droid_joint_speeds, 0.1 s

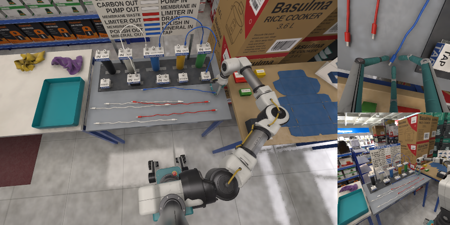R joints 98 59 -98 66 -87 83 -154, 635 -453 784, -1 -1 -100, 94 -35 0, 32, tips 0 -23 200, 20 11 200, -19 11 199. Torso joints 240. Base. Camera 159 -19 1736, 35 -5 -93, -16 -99 0

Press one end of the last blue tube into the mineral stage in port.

[-0.01, -0.01, 0.00, 0.00, 0.00, -0.01, 0.01, 0.82, 0.000, 0.000, 0.000, 0.000, 0.000, 0.000, 0.000, 0.000, 0.000, 0.000, 0.000, 0.000, 0.00]
